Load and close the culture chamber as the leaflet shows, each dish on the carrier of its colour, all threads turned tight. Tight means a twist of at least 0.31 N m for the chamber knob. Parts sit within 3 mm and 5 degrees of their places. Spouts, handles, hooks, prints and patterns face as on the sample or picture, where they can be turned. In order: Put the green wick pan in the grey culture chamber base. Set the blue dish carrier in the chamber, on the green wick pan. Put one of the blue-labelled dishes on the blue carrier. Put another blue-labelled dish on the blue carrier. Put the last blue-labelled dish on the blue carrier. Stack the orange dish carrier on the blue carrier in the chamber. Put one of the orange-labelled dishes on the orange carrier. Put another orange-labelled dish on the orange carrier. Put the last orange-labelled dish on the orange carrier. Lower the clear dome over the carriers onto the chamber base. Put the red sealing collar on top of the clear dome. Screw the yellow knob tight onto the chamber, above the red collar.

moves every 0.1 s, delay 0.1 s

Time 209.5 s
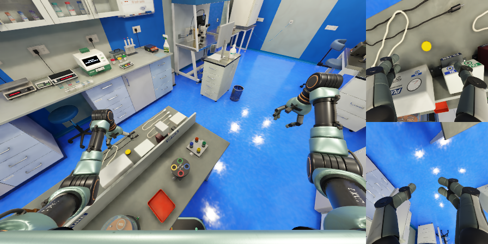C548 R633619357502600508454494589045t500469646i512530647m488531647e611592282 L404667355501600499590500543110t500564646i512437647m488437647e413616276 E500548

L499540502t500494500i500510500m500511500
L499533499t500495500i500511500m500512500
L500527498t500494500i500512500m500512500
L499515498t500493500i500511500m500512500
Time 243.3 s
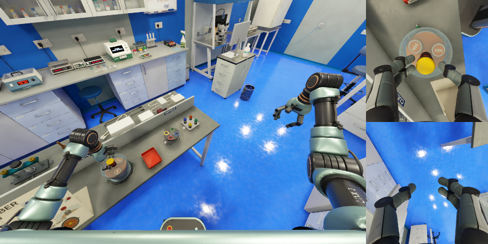C548 R633619358502600508454494589045t500469646i512530647m488531647e611592283 L400662323500600500538500407047t500532646i512468647m488468647e391616244 E500548

L500499500500444501500
L500499500501446500500
L500499500501446500500
L500499499500445500500
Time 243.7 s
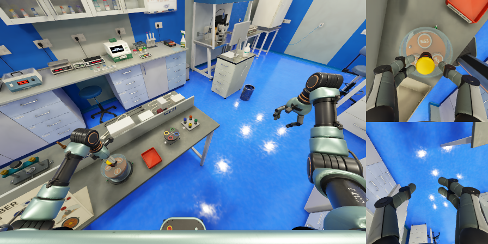C548 R633619358502600508454494589045t500469646i512530647m488531647e611592283 L400662323500600500593500464047t500532646i512468647m488468647e392616245 E500548

L500499500500445500500
L499499500500446500500
L499499500500445500500
L499499499500445500500
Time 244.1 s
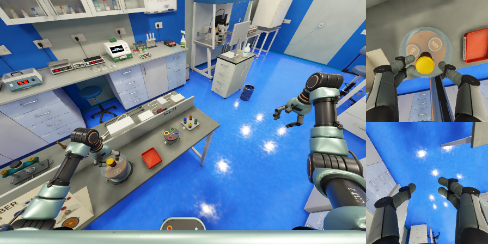C548 R633619358502600508454494589045t500469646i512530647m488531647e611592283 L401662324500600500589500545047t500532646i512468647m488468647e393616245 E500548

L499499499500449500500t500496500i500505500m500505500
L499499499500468500500t500488500i500513500m500513500
L499500499500488500500t500488500
Lt500497499i500502499m500502499
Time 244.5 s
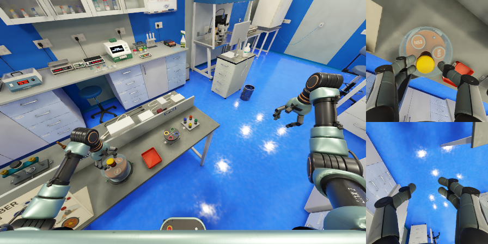C548 R633619358502600508454494589045t500469646i512530647m488531647e611592283 L400662324500600500540500592039t500529646i512472647m488472647e392616245 E500548

L500499499501500500500t500499498i500502498m500501498
Lt500495497i500505497m500504497
Lt500492497i500508498m500507498
L500499500500500500500
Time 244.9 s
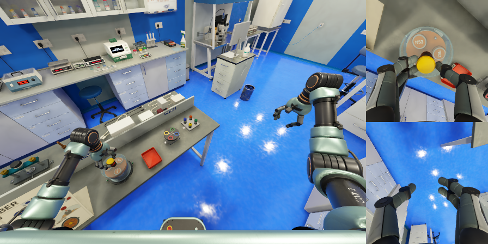C548 R633619358502600508454494589045t500469646i512530647m488531647e611592283 L400662324500600500538500592032t500524644i512475646m488475646e392616245 E500548

Lt500492498i500509498m500507499
L500498499500504500500
L500499499500523500500m500508498
L501499499500544500500m500507498
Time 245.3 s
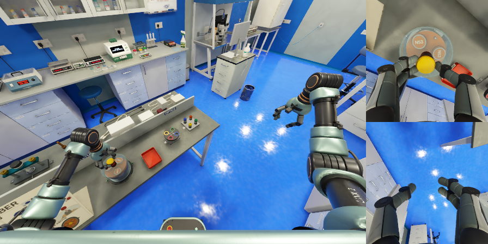C548 R633619358502600508454494589045t500469646i512530647m488531647e611592283 L400662324500600500540500592030t500523644i512475646m488476646e392616246 E500548

L501499498500554500500
L501499498500556500500
L501499498500555500500
L501499498500555499500
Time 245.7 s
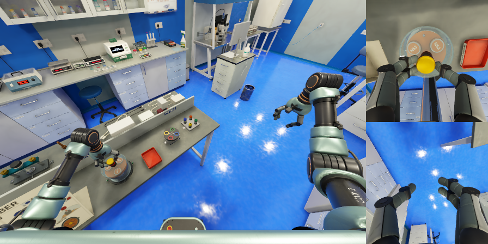C548 R633619358502600508454494589045t500469646i512530647m488531647e611592283 L400662323499600499591501541030t500523644i512475646m488476646e393617245 E500548

L500499498500555499500
L500499498501554500500
L501499498501556500500
L500499498500556500500
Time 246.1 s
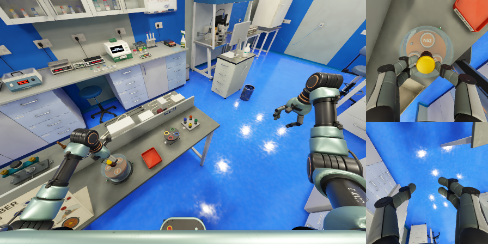C548 R633619358502600508454494589045t500469646i512530647m488531647e611592283 L400663323500600500592500461030t500523644i512475646m488476646e392616244 E500548

L500499498499555500500
L500499498500555500500
L500499499500555499500
L500499499500556500500
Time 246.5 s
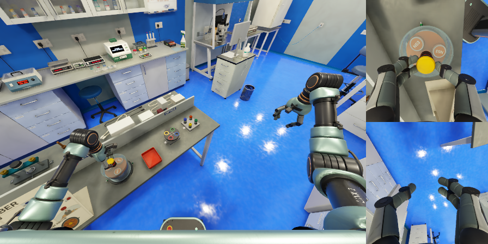C548 R633619358502600508454494589045t500469646i512530647m488531647e611592282 L400663322499600500533500406030t500523644i512475646m488476646e391616244 E500548

L500499499500556500500
L500499499500556500500
L500499499500555500500
L500499499500556500500
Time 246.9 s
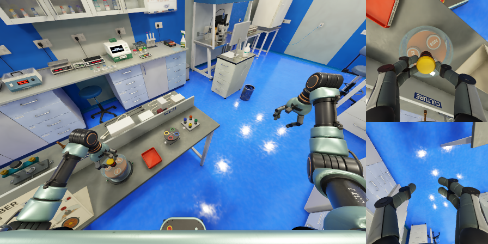C548 R633619357502600508454494589045t500469646i512530647m488531647e611592283 L399663323500600500453500412030t500523645i512476646m488476646e391615244 E500548

L500499499499555500500
L500499499499556500500
L500499499500555500500
L500499499500555500500
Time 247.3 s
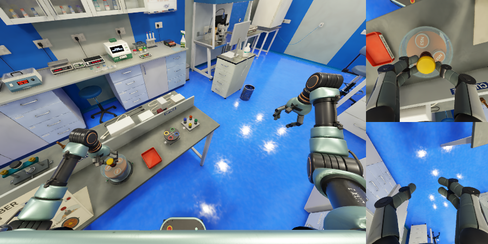C548 R633619357502600508454494589045t500469646i512530647m488531647e611592282 L399663323500600500403500477030t500523645i512476646m488477646e391615244 E500548

L500499499500555500500
L500499500500555500500
L501499500500556500500
L501499499500555500500
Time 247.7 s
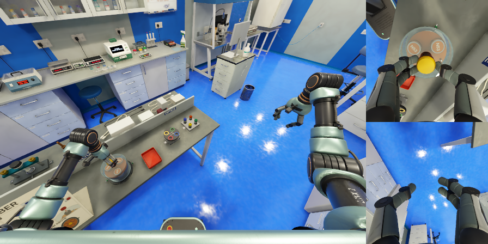C548 R633619357502600508454494589045t500469646i512530647m488531647e611592282 L399663324500600500417500556030t500523645i512476646m488477646e392616245 E500548

L501499499500556500500
L501499499500552500500
L500499499501532500500
L500499499501511500500
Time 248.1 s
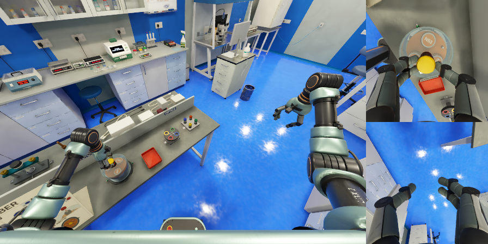C548 R633619358502600508454494589045t500469646i512530647m488531647e611592283 L400663324500600499483500599030t500523645i512476646m488477646e393616245 E500548

L500499499500502500500
hold
hold
Lt500494498i500506498m500505499
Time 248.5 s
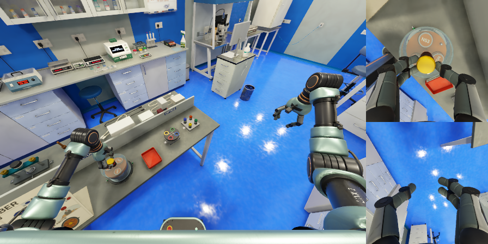C548 R633619358502600508454494589045t500469646i512530647m488531647e611592283 L400663324500600500494500600030t500523645i512476646m488477646e392616245 E500548

L499499499500499500500t500498500i500502500m500502500
Lt500501500i500499500m500499500
L499498499500495500500t500502500i500498500m500498500
L499498499500477500500t500503500i500497500m500497500
L498499499500456500500t500504500i500496500m500496500
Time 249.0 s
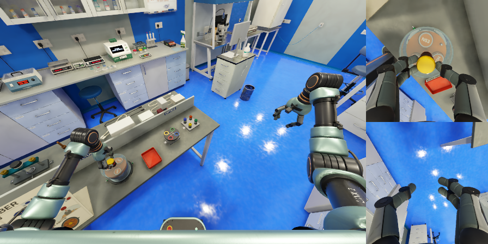C548 R633619358502600508454494589045t500469646i512530647m488531647e611592283 L400663324500600500490500599034t500525645i512474647m488475646e392616245 E500548

L498500498500447500500t500506500i500495500m500495500
L499499498500445500500
L499499498500445500500t500504500m500497500
L499499498500446500500
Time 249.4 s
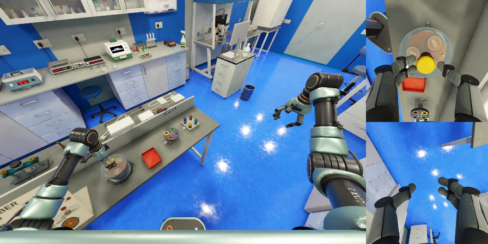C548 R633619358502600508454494589045t500469646i512530647m488531647e611592283 L399662324500600500426500567044t500530645i512469647m488470646e392616245 E500548

L500500497500444500500
L500499497501444500500
L500499498500444500500
L500499498500444500500
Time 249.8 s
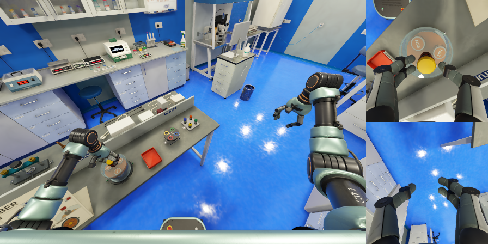C548 R633619357502600508454494589045t500469646i512530647m488531647e611592283 L399662323500600500400500492046t500532645i512468647m488469646e391615244 E500548

L500499498500446500500
L500499498500444500500
L501499498500445500500
L501499498500445500500
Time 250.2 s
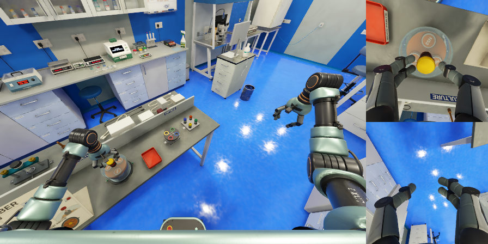C548 R633619358502600508454494589045t500469646i512530647m488531647e611592283 L399662323500600500439500421047t500532645i512468647m488469646e391615244 E500548

L501499499500446500500
L501499499500445500500
L501499499500444500500
L501499499501445500500
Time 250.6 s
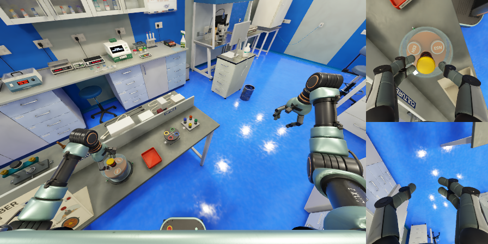C548 R633619358502600508454494589045t500469646i512530647m488531647e611592283 L400662323500600500518500402047t500532645i512468647m488469646e391616244 E500548

L501499500501445500500
L500499500500445500500
L500500500500445500500
L500500500500445500500
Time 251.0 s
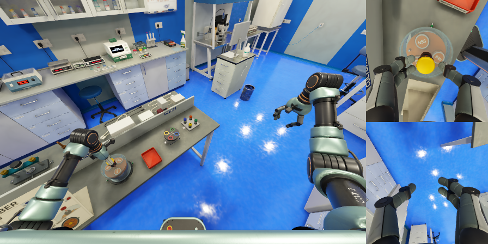C548 R633619358502600508454494589045t500469646i512530647m488531647e611592283 L400662323500600500585500447047t500532645i512468647m488469646e392616244 E500548

L500499500500445500500
L500499500500445500500
L499499499500446500500
L499499499500445500500
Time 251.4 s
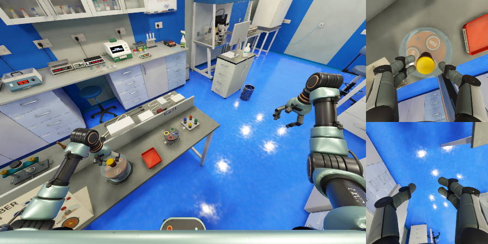C548 R633619358502600508454494589045t500469646i512530647m488531647e611592283 L400662324500600500596500527047t500532645i512468647m488469646e392616245 E500548

L499499499500445500500
L499499499500448500500t500497501i500504500m500504500
L499499499500468500500t500489501i500512500m500512500
L499499499500488500500i500512500
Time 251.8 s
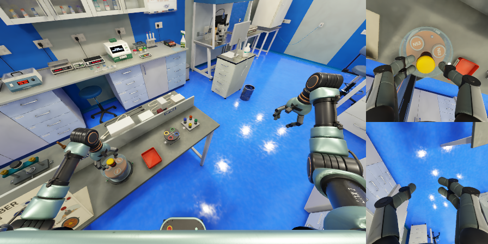C548 R633619358502600508454494589045t500469646i512530647m488531647e611592283 L400662324500600500547500588046t500532645i512469647m488469646e392616245 E500548

Li500508500m500507500
Lt500499499i500501499m500501499
L500500500t500495497i500504498m500504498
Lt500491496i500507497m500506497
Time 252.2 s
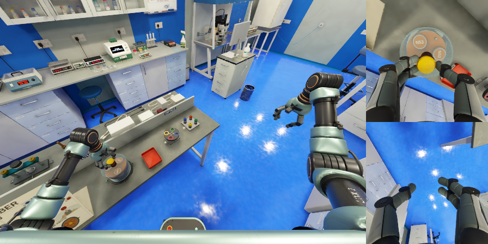C548 R633619358502600508454494589045t500469646i512530647m488531647e611592283 L400662324500600500537500593032t500525646i512476647m488476647e392616245 E500548

Lm500507498
Lt500490497i500510497m500509498
L500499499500504500500
L500499499500523500500
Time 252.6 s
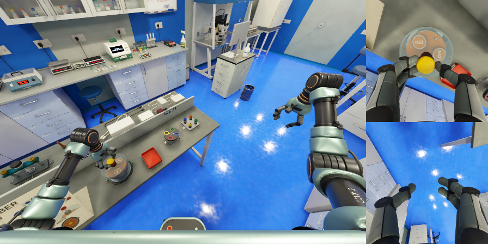C548 R633619358502600508454494589045t500469646i512530647m488531647e611592283 L400663324500600500538500593030t500523645i512476646m488476646e392616245 E500548

L501499499500544500500i500509498
L501499499501553500500
L501499498501554500500
L501499498500555500500
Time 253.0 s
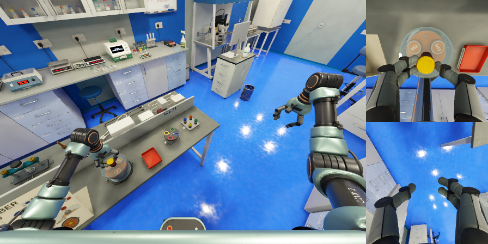C548 R633619358502600508454494589045t500469646i512530647m488531647e611592283 L400663324500600500586500552030t500523645i512476646m488476646e392616245 E500548

L501499499500556500500
L501499499500556500500
L501499498500555500500
L500498497500556500500
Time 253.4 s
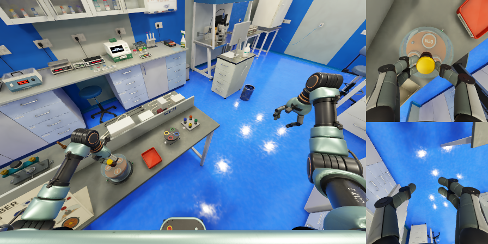C548 R633619358502600508454494589045t500469646i512530647m488531647e611592283 L401663323499600500596501472029t500523645i512476647m488476646e393616245 E500548

L500499499500495500500
hold
hold
hold
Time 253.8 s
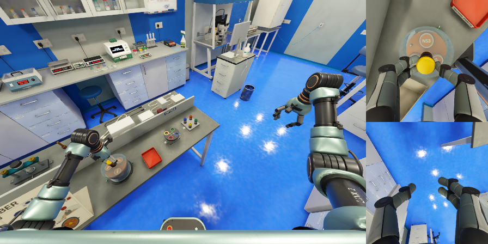C548 R633619358502600508454494589045t500469646i512530647m488531647e611592283 L400663323499600500594501465029t500523645i512477646m488477646e393616245 E500548

hold
Lt500490497i500509497m500510497
L501500498t500480492i500517494m500518494
L501502499500500500500t500471486i500525490m500525490
L501504499500501500500m500525490
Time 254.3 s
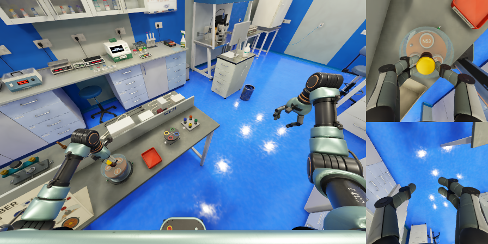C548 R633619358502600508454494589045t500469646i512530647m488531647e611592283 L400663323499600500594501465028t500522645i512477646m488477646e393617244 E500548

L501505498t500471486m500526491
hold
L500505499500501499500i500525491
hold
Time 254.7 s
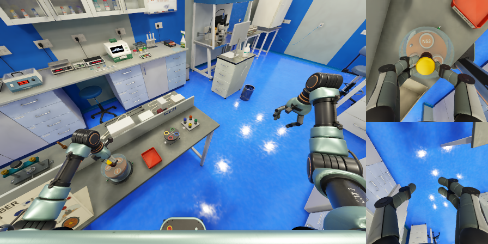C548 R633619358502600508454494589045t500469646i512530647m488531647e610593283 L400664324499600500593501464027t500521644i512478646m488477646e393617245 E500548

hold
L500504499499501500500
L500504498499505499500
L500505498499508499500
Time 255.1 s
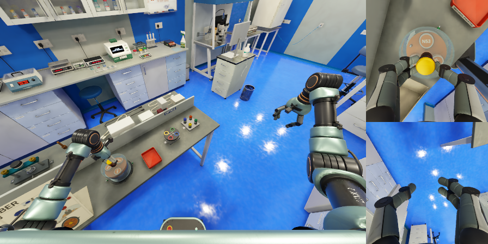C548 R633619358502600508454494589045t500469646i512530647m488531647e610592283 L400663324498600500592502462027t500521644i512478646m488477646e393617245 E500548

L500505498500510499500
L500505498500510499500
L500504498499511499500
L500504498499510499500
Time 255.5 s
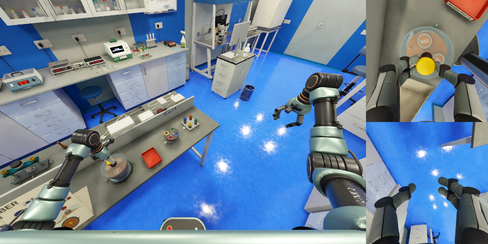C548 R633619358502600508454494589045t500469646i512530647m488531647e610592283 L400664323499600501586501450027t500521644i512477646m488477646e392617245 E500548

L500505498500507499500
L500505498500505500500
L500505498499505500500
L500504498499505499500
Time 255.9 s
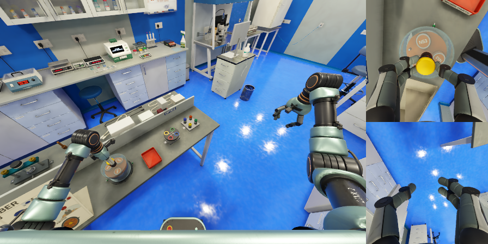C548 R633619358502600508454494589045t500469646i512530647m488531647e610592283 L400664323498600501582502442027t500521644i512477646m488477646e392617245 E500548

L500505498499504499500
L500505498499504499500
L500504498500505499500
L500505498500505499500
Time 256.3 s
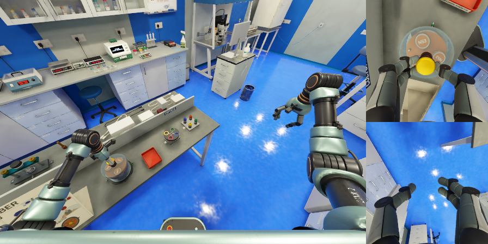C548 R633619358502600508454494589045t500469646i512530647m488531647e610592283 L400664323499600500579501439027t500521644i512477646m488477646e393617245 E500548

L500505498499505499500
L500504498499505499500
L500504498499505499500
L500505498500505499500
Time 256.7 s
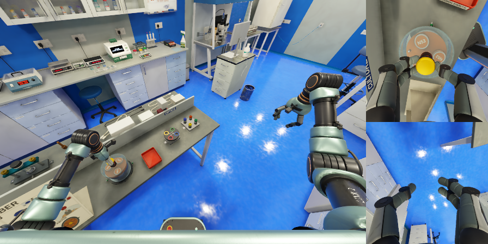C548 R633619358502600508454494589045t500469646i512530647m488531647e610592283 L400664323499600500576501435027t500521644i512477646m488477646e392617245 E500548

L500505498500505499500
L499500499500500500500
hold
hold
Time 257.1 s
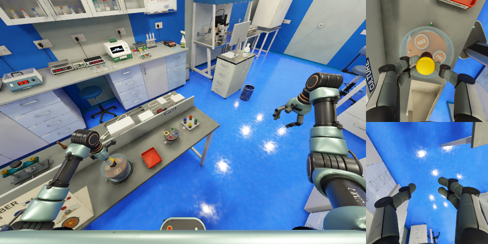C548 R633619358502600508454494589045t500469646i512530647m488531647e610592283 L400663323499600501575502434027t500522644i512478646m488478646e392616244 E500548

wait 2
Lt500473488i500524491m500525490
L500499499t500486495i500512496m500512496
Lt500501500i500500501m500500501
L500499499t500501500i500498500m500498500
